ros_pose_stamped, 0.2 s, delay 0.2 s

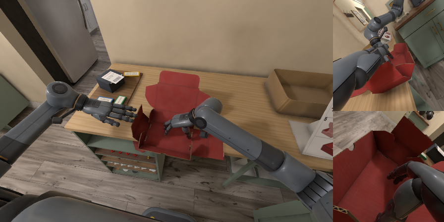R 475 35 829, -1 0 -100, 9 100 0, 94, tips 17 -8 123, 29 102 125, 6 102 125, -13 41 67. L 415 298 917, 5 -33 -94, -14 93 -34, 28, tips 58 -103 74, 33 -143 96, 6 -152 103, -22 -144 97. Base. Head 12 50. Camera 126 16 1409, 63 13 -77, 21 -98 0
right_pose: {position: {x: 0.4747, y: 0.0347, z: 0.8287}, orientation: {x: -0.043, y: -0.999, z: -0.002, w: 0.004}}
right_gripper: {position: 0.0936}
right_thumb: {thumb_x: 0.0166, thumb_y: -0.0084, thumb_z: 0.1233}
right_index: {index_x: 0.0286, index_y: 0.1017, index_z: 0.1248}
right_middle: {middle_x: 0.0056, middle_y: 0.1018, middle_z: 0.1247}
right_ring: {ring_x: -0.0131, ring_y: 0.0405, ring_z: 0.0666}
left_pose: {position: {x: 0.4149, y: 0.2977, z: 0.9168}, orientation: {x: -0.074, y: 0.983, z: -0.170, w: 0.013}}
left_gripper: {position: 0.0277}
left_thumb: {thumb_x: 0.0577, thumb_y: -0.1033, thumb_z: 0.0737}
left_index: {index_x: 0.0334, index_y: -0.1430, index_z: 0.0959}
left_middle: {middle_x: 0.0056, middle_y: -0.1519, middle_z: 0.1032}
left_ring: {ring_x: -0.0219, ring_y: -0.1444, ring_z: 0.0971}
base: {forward: 0.0000, left: 0.0000, turn_left: 0.000}
head: {pan: 0.207, tilt: 0.873}

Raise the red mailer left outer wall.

right_pose: {position: {x: 0.4732, y: 0.0348, z: 0.8298}, orientation: {x: -0.043, y: -0.999, z: -0.002, w: 0.004}}
right_gripper: {position: 0.0937}
right_thumb: {thumb_x: 0.0168, thumb_y: -0.0085, thumb_z: 0.1234}
right_index: {index_x: 0.0288, index_y: 0.1016, index_z: 0.1248}
right_middle: {middle_x: 0.0056, middle_y: 0.1019, middle_z: 0.1246}
right_ring: {ring_x: -0.0132, ring_y: 0.0405, ring_z: 0.0658}
left_pose: {position: {x: 0.4137, y: 0.2961, z: 0.9168}, orientation: {x: -0.074, y: 0.983, z: -0.170, w: 0.012}}
left_gripper: {position: 0.0285}
left_thumb: {thumb_x: 0.0579, thumb_y: -0.1029, thumb_z: 0.0743}
left_index: {index_x: 0.0335, index_y: -0.1433, index_z: 0.0963}
left_middle: {middle_x: 0.0056, middle_y: -0.1528, middle_z: 0.1009}
left_ring: {ring_x: -0.0222, ring_y: -0.1443, ring_z: 0.0972}
